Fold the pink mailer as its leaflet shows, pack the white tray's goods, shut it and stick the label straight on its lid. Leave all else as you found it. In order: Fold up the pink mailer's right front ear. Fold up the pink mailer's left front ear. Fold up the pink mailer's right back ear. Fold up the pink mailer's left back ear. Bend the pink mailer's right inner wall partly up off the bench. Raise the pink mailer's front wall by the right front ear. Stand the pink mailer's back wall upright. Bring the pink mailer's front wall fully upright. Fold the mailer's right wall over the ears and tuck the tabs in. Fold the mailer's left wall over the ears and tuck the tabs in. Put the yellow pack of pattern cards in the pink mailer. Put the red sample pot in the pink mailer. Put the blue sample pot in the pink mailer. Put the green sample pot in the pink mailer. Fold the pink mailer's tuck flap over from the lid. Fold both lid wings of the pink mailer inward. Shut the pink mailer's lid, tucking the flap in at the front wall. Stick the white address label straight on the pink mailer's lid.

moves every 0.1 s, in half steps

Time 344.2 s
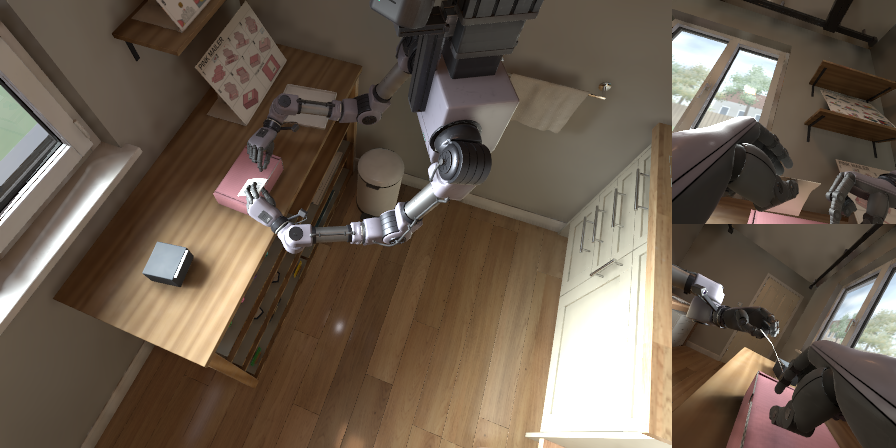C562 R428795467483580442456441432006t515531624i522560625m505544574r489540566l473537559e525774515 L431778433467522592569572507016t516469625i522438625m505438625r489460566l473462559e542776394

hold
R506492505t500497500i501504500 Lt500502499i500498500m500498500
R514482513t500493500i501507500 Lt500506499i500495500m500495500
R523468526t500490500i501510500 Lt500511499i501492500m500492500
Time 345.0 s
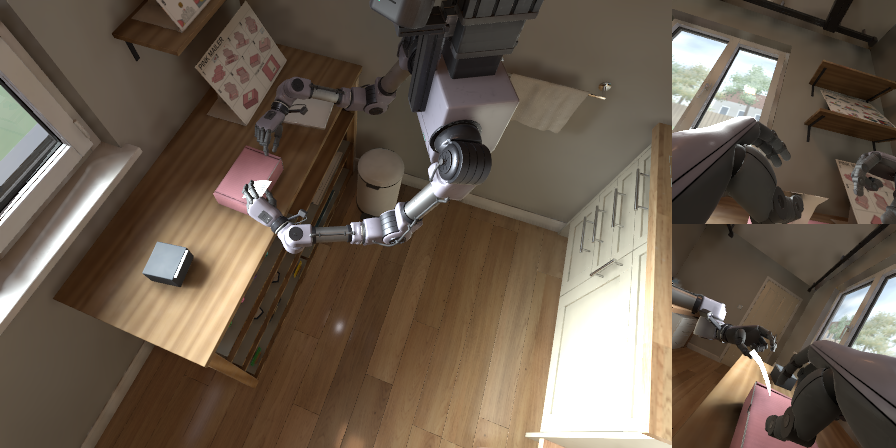C562 R437781477482580443456442432026t515518624i523575625m505544574r489540566l473537559e533774529 L431778433467522592569572507048t515487623i523424625m505424625r489460566l473462559e542776394

R536448541
R526462528 Lt500500501
R516478517 Lt500498501
R508490506 Lt501496501
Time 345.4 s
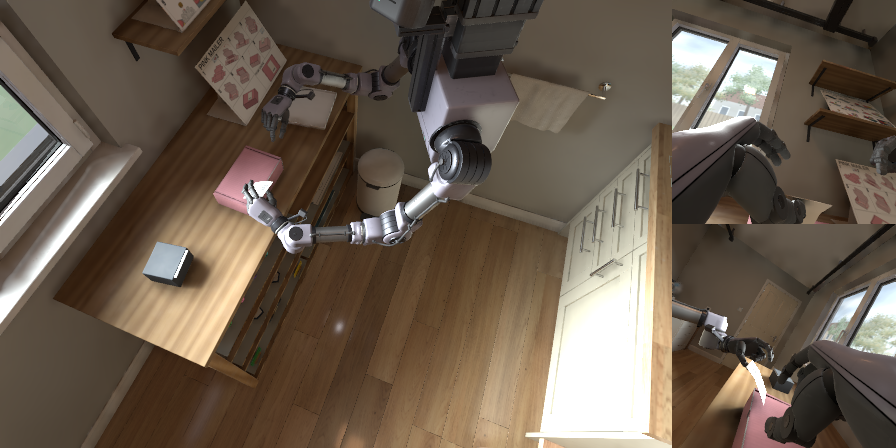C562 R443772484482580443456441432027t515517624i523576625m505544574r489540566l473537559e537771542 L431778433467522592569572507052t515490624i523423625m505423625r489460566l473462559e542776394

Lt501495500
Lt500495500
Lt500496500
Lt500497500
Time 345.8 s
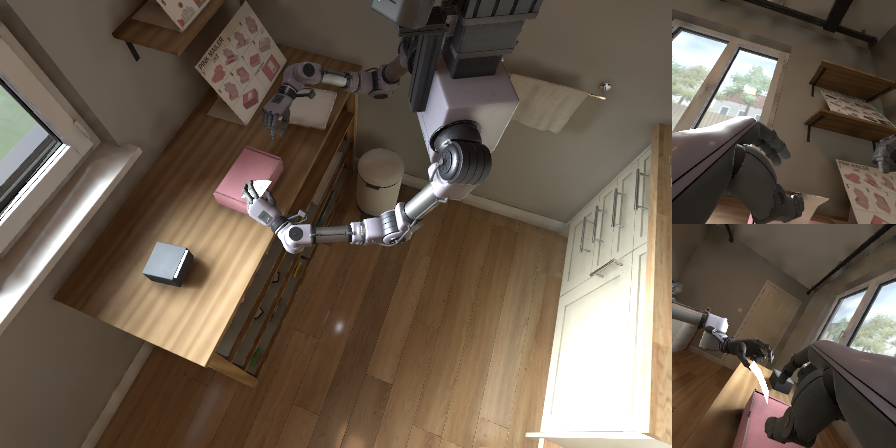C562 R444772484483580442456441432027t515517624i523576625m505544574r489540566l473537559e538771543 L431778433467522592569572507046t515485624i523423625m505423625r489460566l473462559e542776394

Lt500498500
Lt500498500
hold
hold
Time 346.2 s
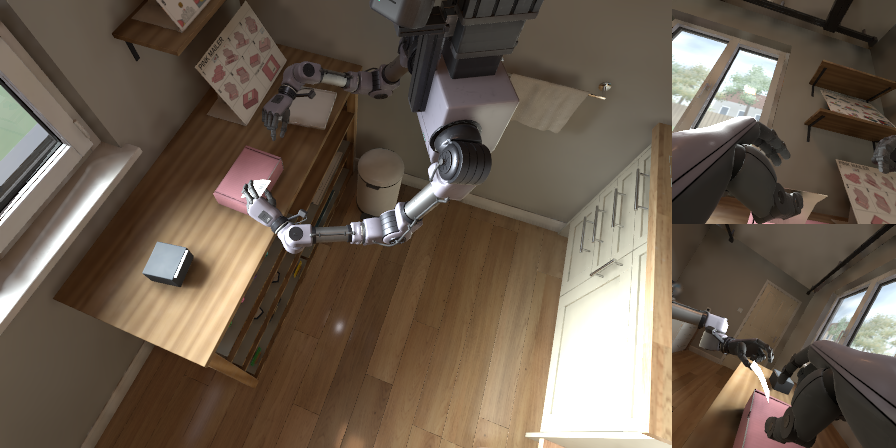C562 R444772484483580442456441432027t515517624i523576625m505544574r489540566l473537559e538771543 L431778433467522592569572507044t515482624i523423625m505423625r489460566l473462559e542776394

hold
R491504500t500502500 L497502510i500501500m500501500
R480506499t500506500i500496500 L493502519t500501500i500505500m500505500
R464510501t500509500i499493500 L488502534501500503500i499508500m500508500
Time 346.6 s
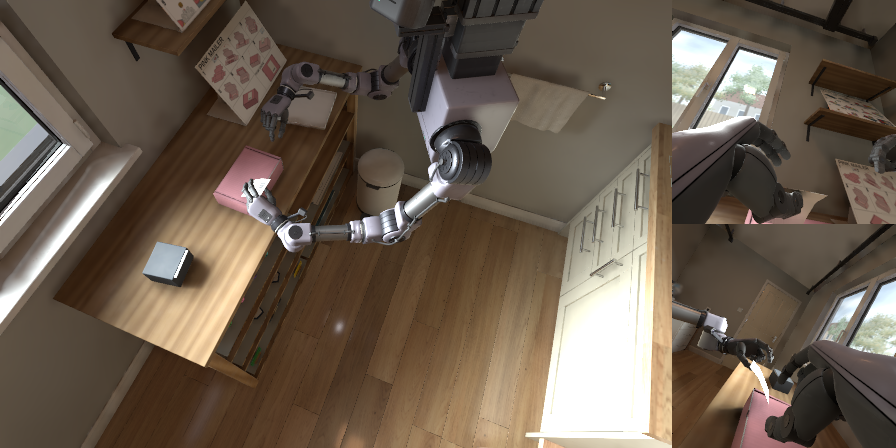C562 R442773484483580442456441432025t515519624i523575625m505544574r489540566l473537559e536771541 L430779435467522592569572507043t515482624i523425625m505425625r489460566l473462559e541776396

R449516500t500511500i499490500 L484504548i499510500m500510500
R441520498t500510500i499489500 L479506557501500503500i499510500m500511500
R439520497t500503499i500497499 L479506558t500491499i500501499m500501499l500500499
R439520497t501514496i499487496m500500498r500500498l500500498 L481506558499498502500t501479496i500504498m500503497r500500497l500500498
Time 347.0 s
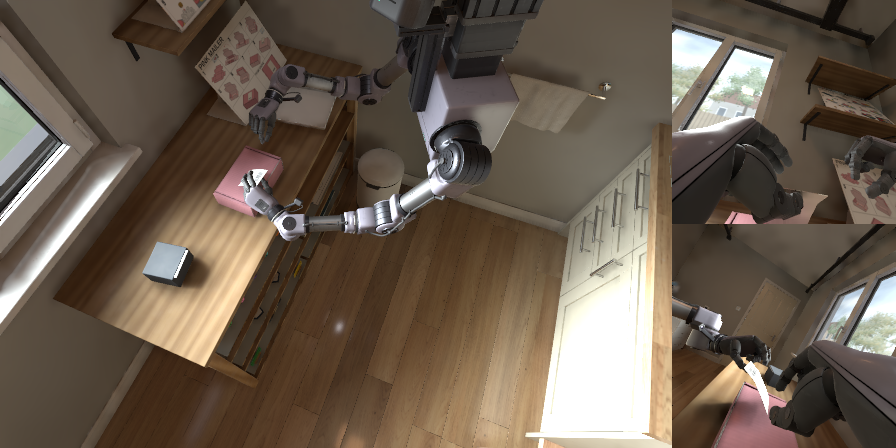C562 R430777484483580442456441432008t515530624i522563625m505544574r489540566l473537559e526770534 L426779447466521592567574508031t515481624i522435625m505436625r489460566l473462559e536773403

R438520499t500501500i500499500m500500501r500501500l500500501 L483510554499498502500t502468491i499509496m500507495l500500497
R438520499t500500501m500500501r500500501l500500501 L483514549t503473490i499511496m500510495r500500497
R443518499t500498501i500502501m500500501r500500501l500500501 L483514545501500503500t502479491i499513496m500513496r500500497l500500498
R456516499t501514495i499486495m500500497r500500498l500500498 L486514542t500488496i499507499m500510498r500499497l500500498
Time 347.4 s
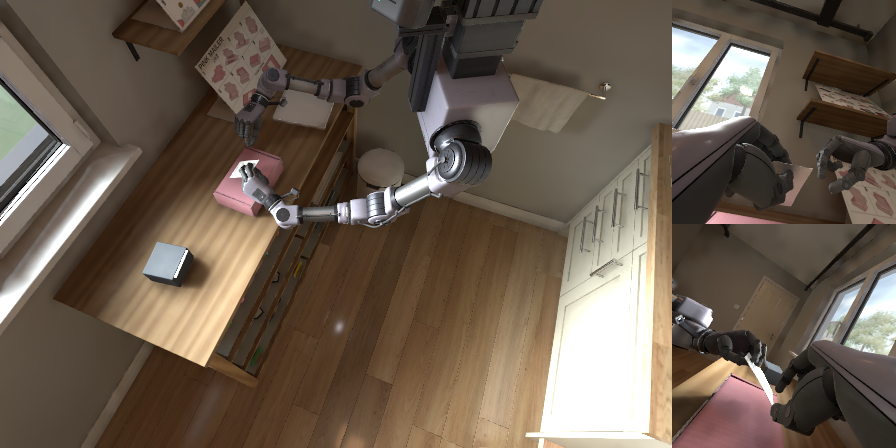C562 R417781483483580442456441432004t515533624i522561625m505544574r489540566l473537560e514765527 L422782458465520592566575509000t518454617i521444621m505443621r489460562l473462556e530769408

R469510500t500499501i500500501m500500499r500500499l500500499 L489514537t499500501i500504500m500504500l500500498
R482506500500502500500t500505499i500497499 L491512527t499498500i499508498m500504500r500499497l500500498
Rt501511496i499491496m500500498r500500498l500501498 L493508519499500502500t498500501i499508498m500503500r500499497l500499498
Rt499495501i500504501m500500501r500500501l500500501 Lt498502502i500504500m500502501l500499498
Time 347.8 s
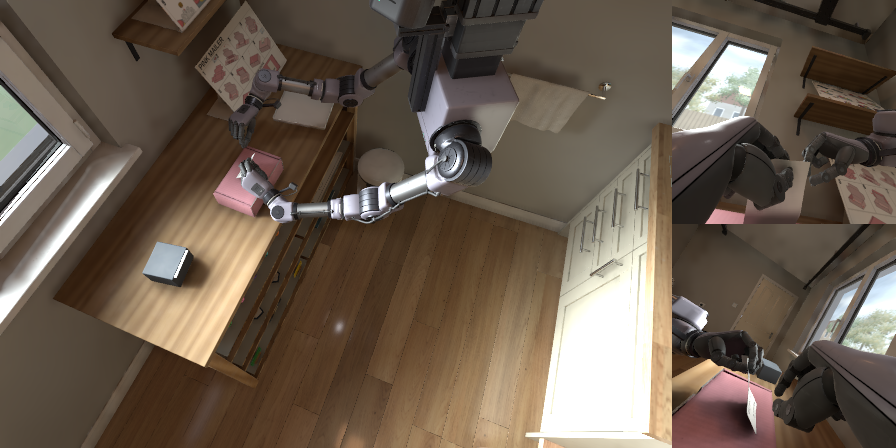C562 R412783483483579442455441433000t516542622i521553622m505544573r489540565l473538558e509762525 L420784464465520592565575509000t517456619i521445623m505445622r488459557l473462554e525766409

R500500500 Lt498505503i500502500m500499501r500499498l500499498
Lt499506502i500499500m500498501r500499499
Rt500496501 L500500500t500506502i500498501r500499500l500499499
Lt500506501i500496501m500498501r500500502l500499501
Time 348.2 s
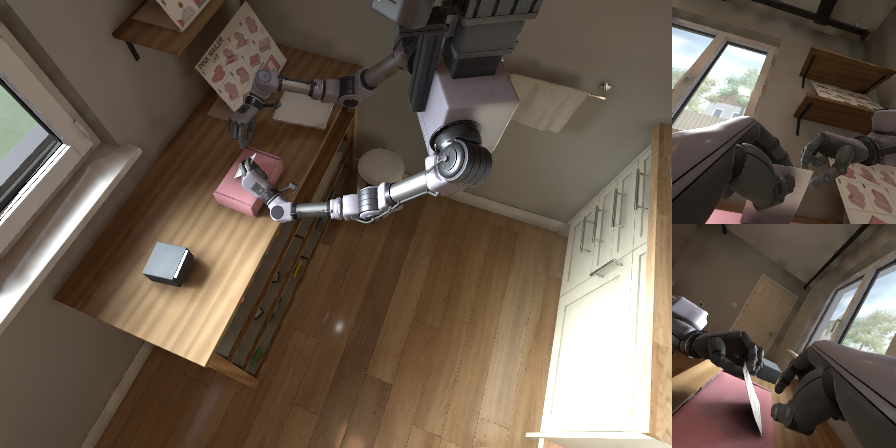C562 R412783483483580442455441433004t515533624i522561625m505543574r489540566l473537559e509762525 L420784464465520592565575509003t515462622i521445624m505444624r488457556l472461552e525766409

L501498503498504499500t500507503i501493502m500494502r500503510l500502508
L500498504497508501500t499507502
L498496504t499505502
L497498501497502501500
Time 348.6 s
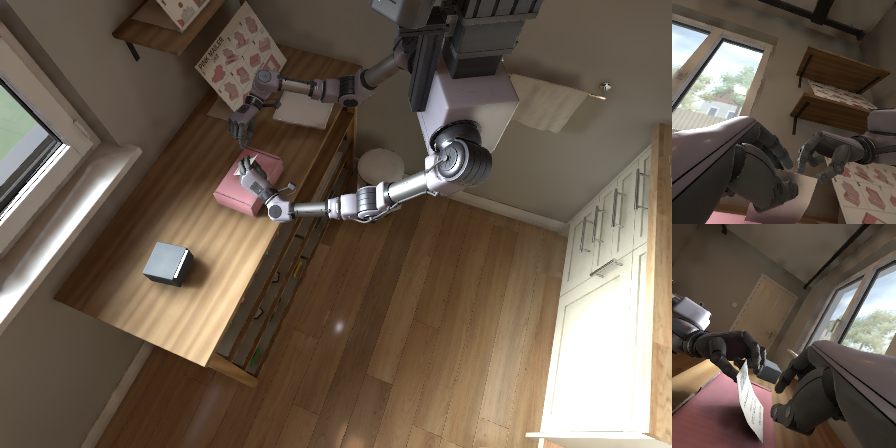C562 R412783483482580442455441433004t515533624i522561625m505543574r489540566l473537559e509762525 L420784465468521592565576505017t515470625i522438626m505439625r489460565l473463559e523764409

hold
L500500500
R498502499 L500502500t500499500
R498506495 L501506498501500498500t500498500
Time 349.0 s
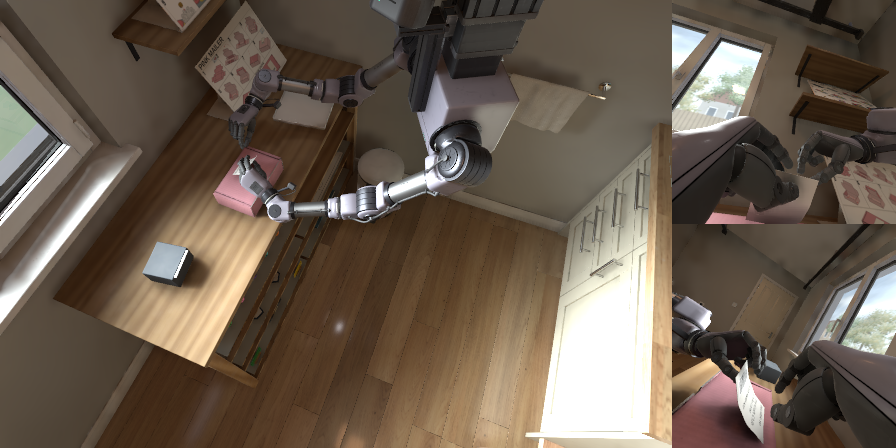C562 R412783483483580442455441433004t515533624i522561625m505543574r489540566l473537559e509762525 L420784465468522592565576504018t515471625i522438626m505438625r489460566l473463559e523764409

R496510489 L501510498502500496500t501498499
R493516483 L501518498504500495500t501498499
R490520480 L504524497505502494500
R489524477 L504524495
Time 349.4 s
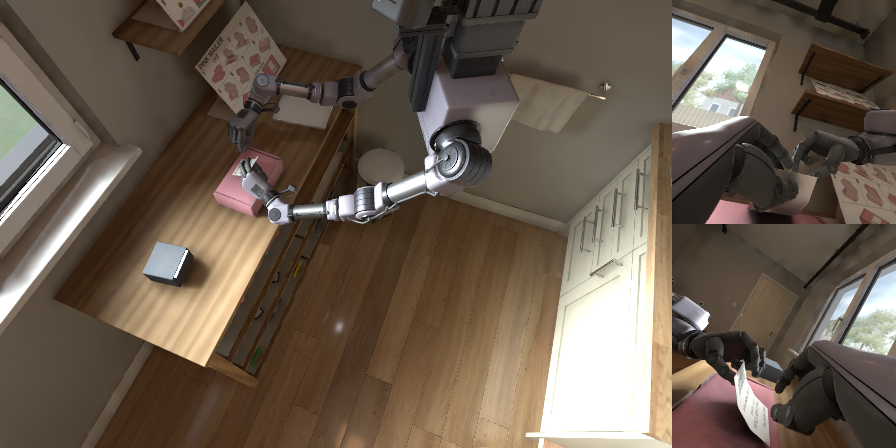C562 R410786480483580442455441433004t515533624i522561625m505543574r489540566l473537559e508762522 L421788465470520593568573506015t515468624i522438626m505438625r489460566l473463559e521763407

R491524478 L504522497502500496500t500499500
R491524478 L505522498
R492522480 L504518497499500497500
R494516484 L504514497t499500500
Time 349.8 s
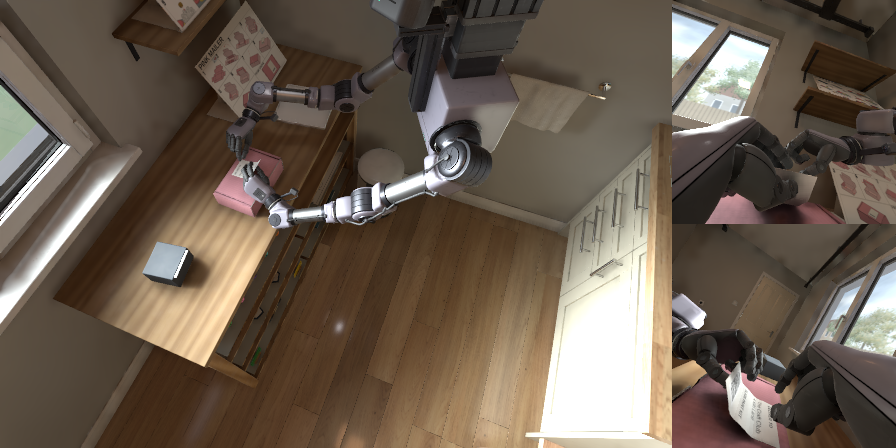C562 R408791475483579442455441433004t515533624i522561625m505543574r489540566l473537559e505761518 L422792464470520593569572507014t516468624i522438626m505438625r489460566l473463559e519762406

R496510489 L503510499
R497504496
R498502499
R500500500
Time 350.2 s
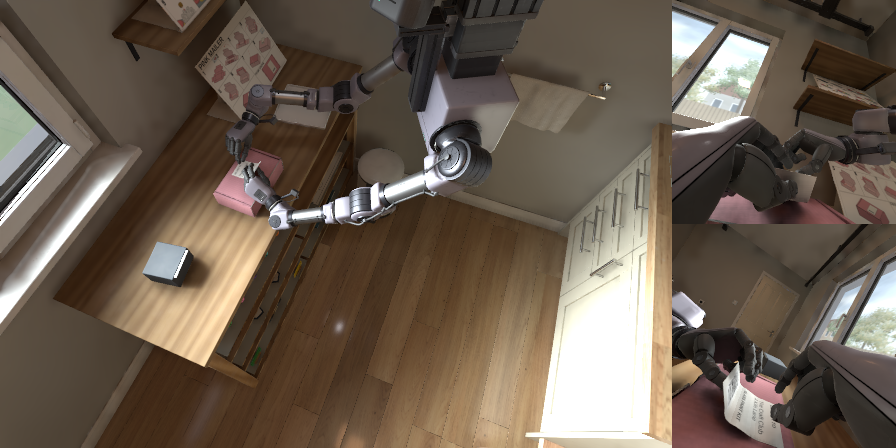C562 R408793474483580442455441433004t515533624i522561625m505543574r489540566l473537559e505760516 L422794464470521593569572506015t515468624i522438626m505438625r489460566l473463559e518761405

hold
R498500499
R495504496 L500502500501502498500
R492508489 L500502500501504498500t500501500
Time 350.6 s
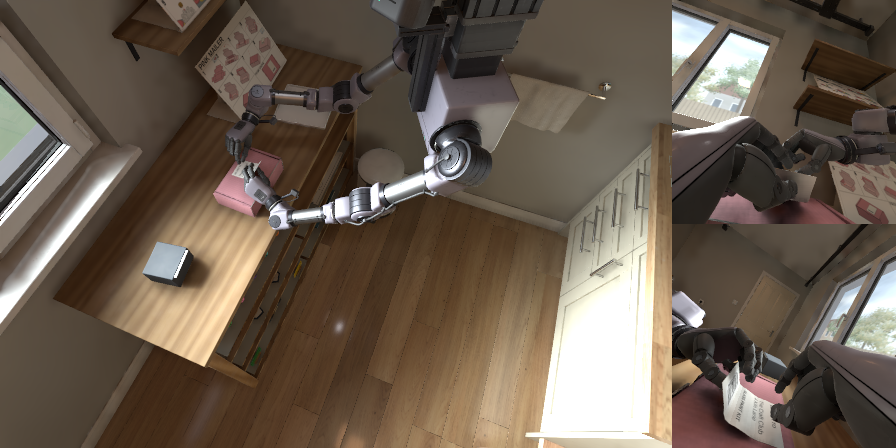C562 R408793474483580442455441433004t515533624i522561625m505543574r489540566l473537559e504760516 L422794464471521593570571506015t515468624i522438626m505438625r489460566l473463559e518760405

R486512487 L498500499500504500500
R485512486
R488514488
R493516492
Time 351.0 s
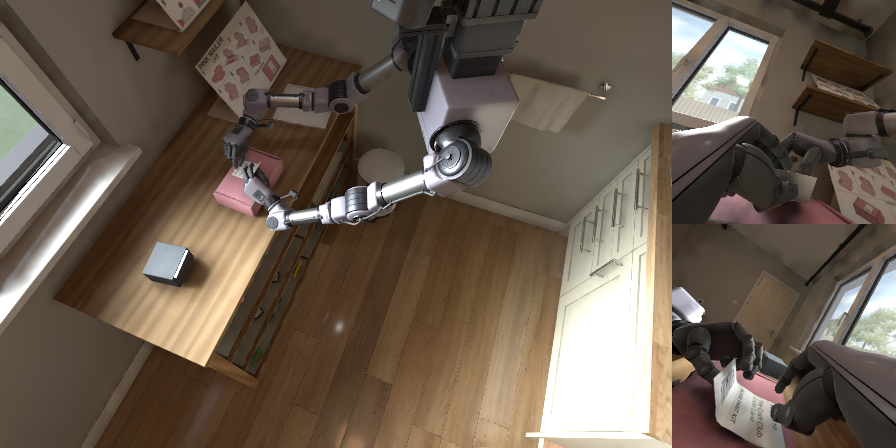C562 R405795471483579442455441433004t515533624i522561625m505543574r489540566l473537559e501757513 L422794464472520594570571505016t515469624i522438626m505438625r489460566l473463559e515758404

R497516496
R498516499
R500514500 Lt500499500
R503510499t500497501
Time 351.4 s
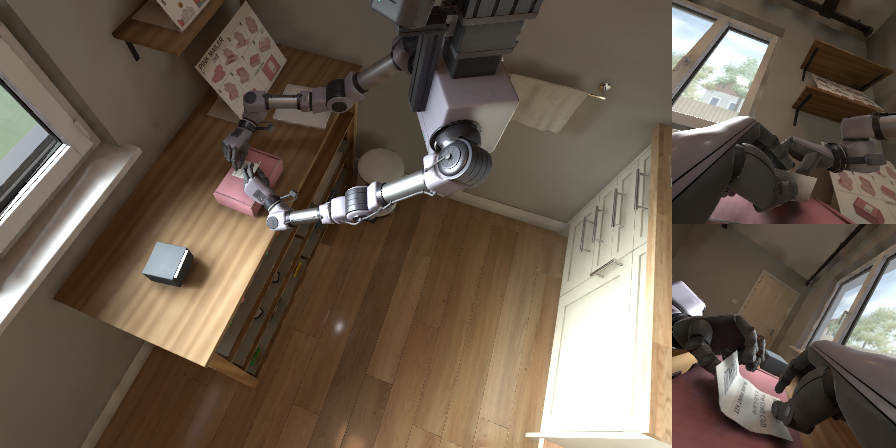C562 R404799470482579442455441433000t516537623i522561625m505543574r489540566l473537559e499755513 L422794464472520594570571505015t515469624i522438626m505438625r489460566l473463559e515758404

R506508496t499494501
R510508494t499493502
R517508493t499491502
R522508491t499491502
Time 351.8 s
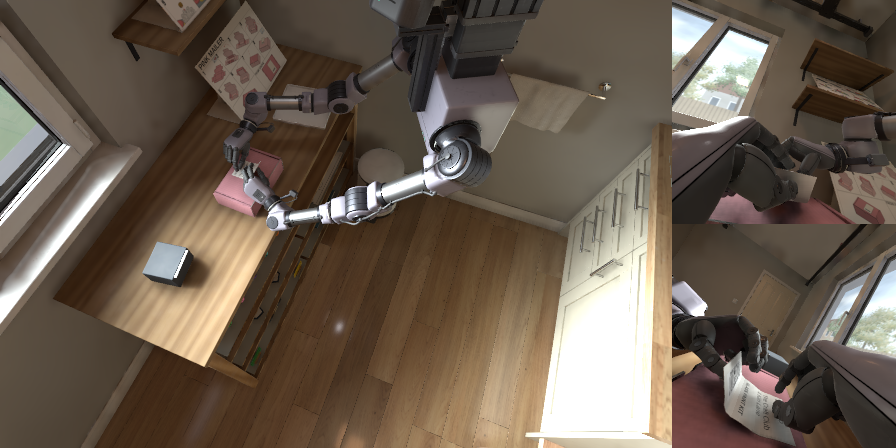C562 R405799470482579442455441433000t515537623i522561625m505543574r489540566l473537559e501758513 L422794464472520594570571505015t515468625i522438626m505438625r489460566l473463559e515758404

R525508490t499489503 L502502501t501500499
R525508490t500489503
R522508491t500488503
R519510493t500487503
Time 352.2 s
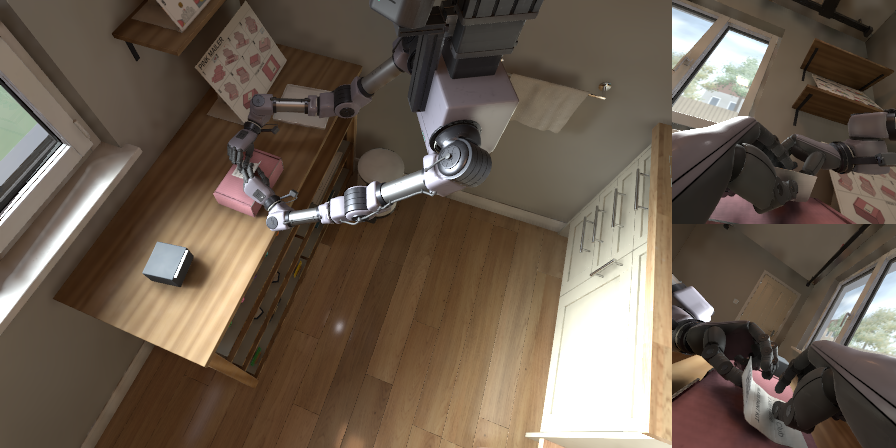C562 R409799468482579442456441433001t515536624i522561625m505543574r489540566l473537559e506762512 L422794464472520594570571505015t516468624i522438626m505438625r489460566l473463559e514758404

R513510495
Rt501486503 Lt499500501
Rt501485502
Rt502485502
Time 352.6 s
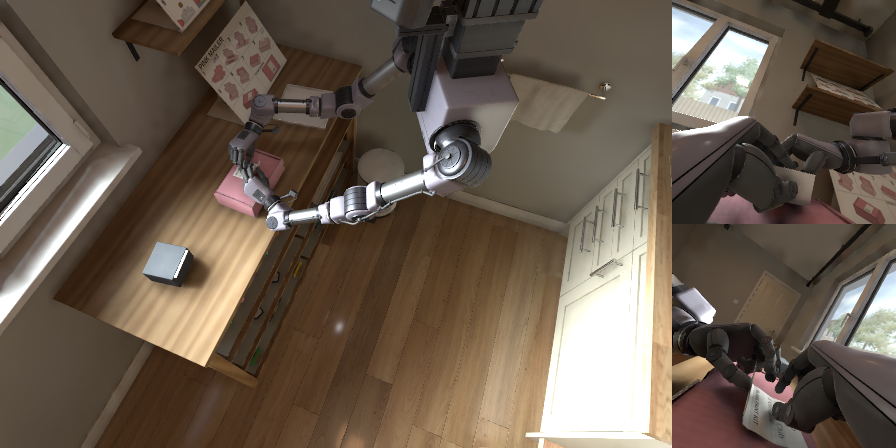C562 R410798467482579442456441433001t514536624i522561625m505543574r489540566l473537559e507763512 L421794464472520594570571505015t515468624i522438626m505438625r489460566l473463559e514758404

Rt502484502
Rt502484503
Rt502484503 L504502500
Rt502484503 L506502501
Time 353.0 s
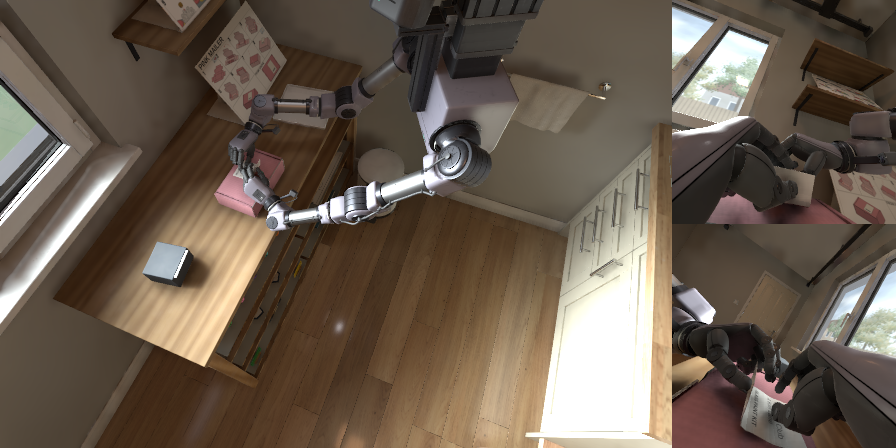C562 R410798467482579442456441433003t515534623i522561625m505543574r489540566l473537559e507763512 L422794464472521594570571505015t515468625i522438626m505438625r489460566l473463559e515758404

Rt502484503
Rt502483503
Rt501483503 Lt501500500
hold
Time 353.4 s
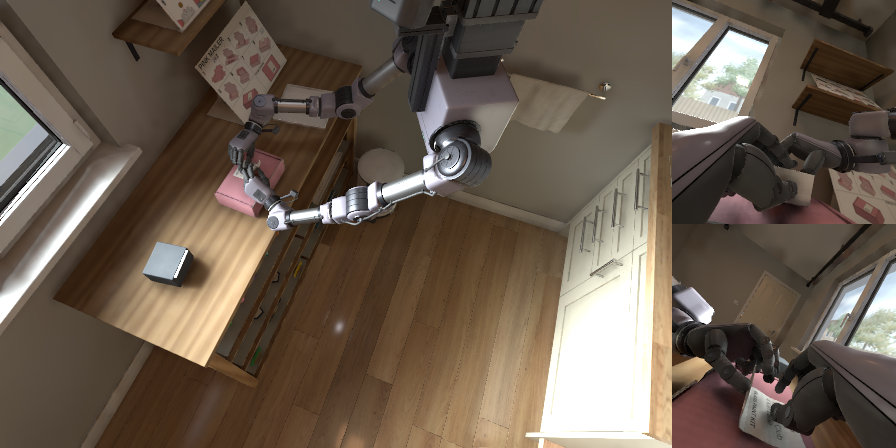C562 R410798467482579442456441433004t516533624i522561625m505543574r489540566l473537559e507763512 L422794464472520594570571505015t514468624i522438626m505438625r489460566l473463559e516759405

Rt501483503 L507502499
L511502496
Rt500483503 L516504494t501500500
L519502493500502500500
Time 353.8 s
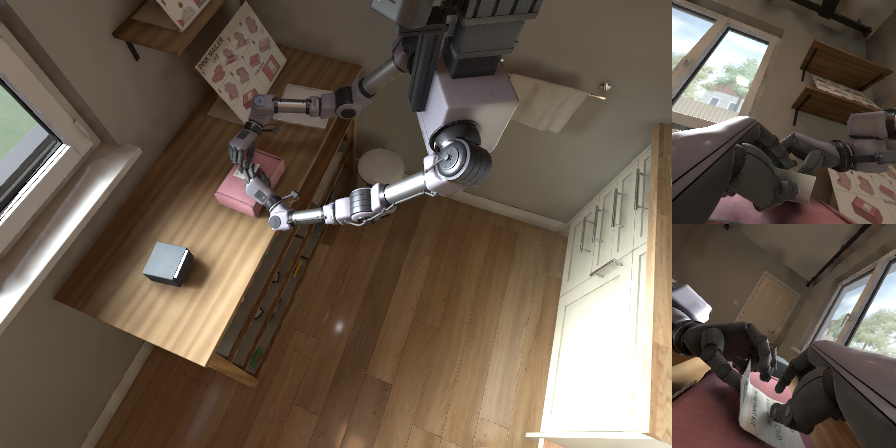C562 R410798467482579442456441433004t516533624i522561625m505543574r489540566l473537559e507763512 L423794464472521594570571505015t515468624i522438626m505438625r489460566l473463559e520762405

Rt500482503 L520504494
Rt500482502 L520504492
L519502493
Rt497482502 L517500493
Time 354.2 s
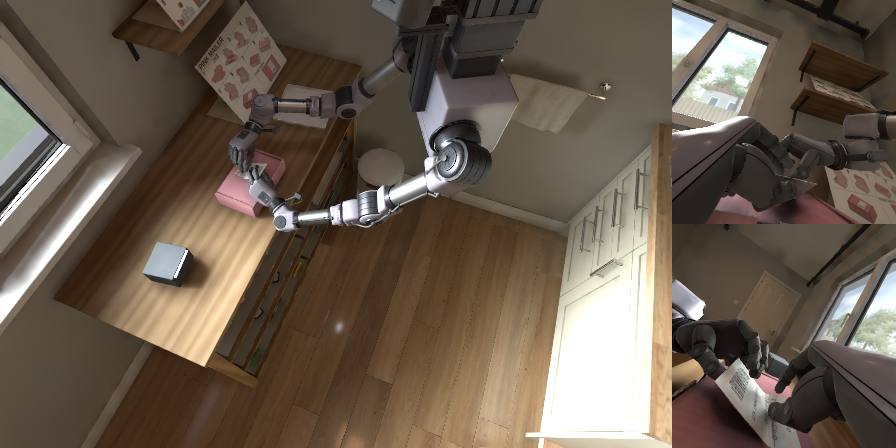C562 R410798467482579442456441433004t518533625i522561625m505543574r489540566l473537559e507763512 L426794462473521594570571504015t513468624i522438626m505438625r489460566l473463559e525767406

Rt495482502 L513500495t504500500
Lt501500500
Rt494482502 Lt499500500
Lt499500500
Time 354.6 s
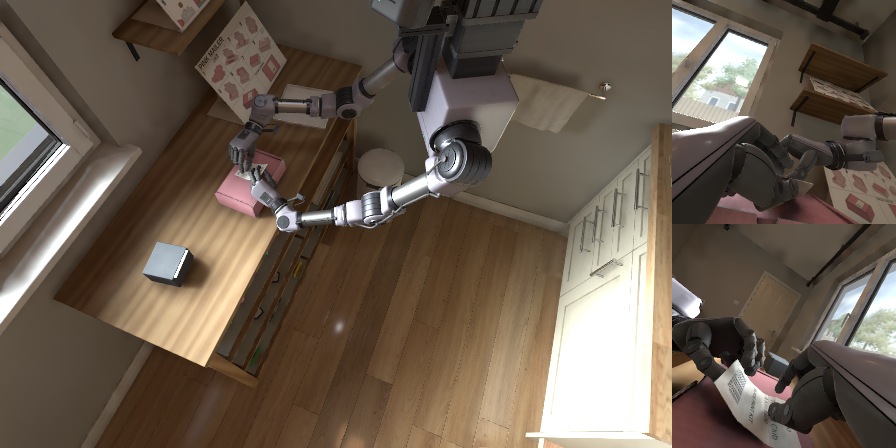C562 R410798467482579442456441433004t518533625i522561625m505543574r489540566l473537559e507763512 L428794462473521594570571504015t516468624i522438626m505438625r489460566l473463559e528768406

Rt493482502
hold
Rt493482501
Rt492481501 L500500500
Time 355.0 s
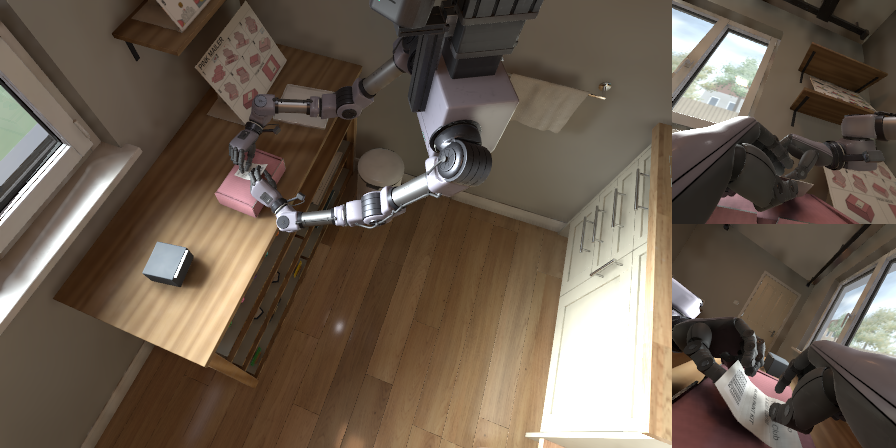C562 R411798467482579442455441433004t517533624i522561625m505543574r489540566l473537559e507763512 L428794462473521594570571504015t515468624i522438626m505438625r489460566l473463559e528768406

hold
L500500500
Rt492482502
hold
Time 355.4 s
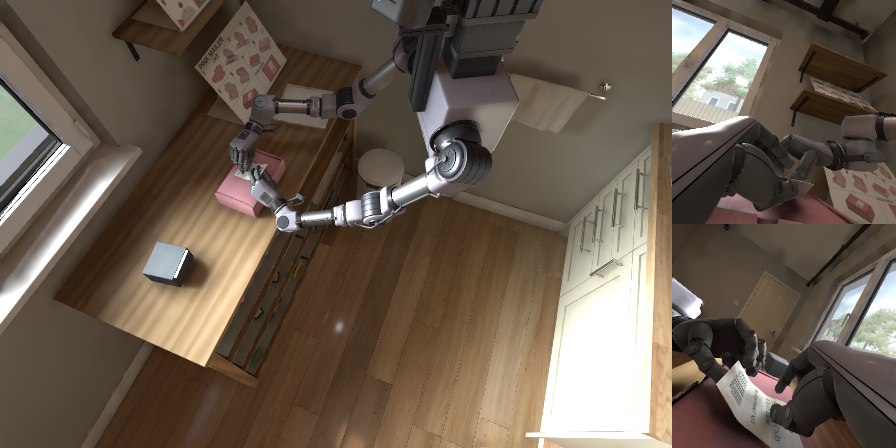C562 R411798467482579442455441433005t516532624i522561625m505543574r489540566l473537559e507763512 L428794462473521594570571504015t515468624i522438626m505438625r489460566l473463559e527768406

hold
L505502498
Rt492483502 L509502495
L514502494
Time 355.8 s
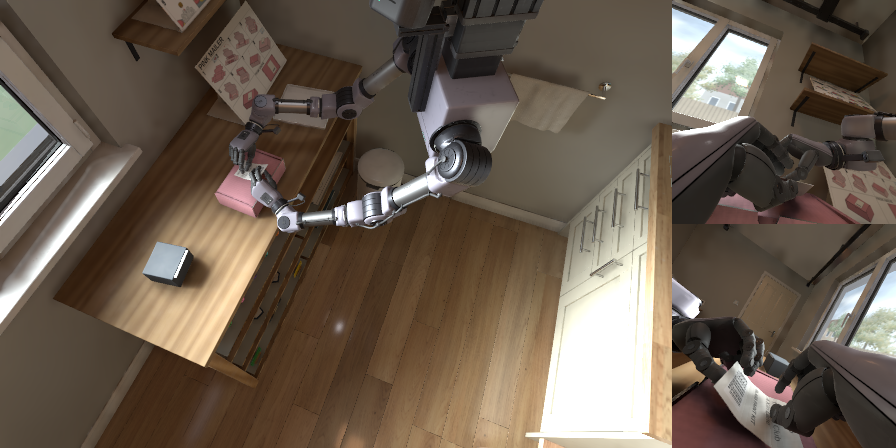C562 R411798467483579442455441433005t515532624i522561625m505543574r489540566l473537559e507763512 L429795461473521594570571504015t515468624i522438626m505438625r489460566l473463559e529769406

L517500493
L520500490
L519498487
L517500488
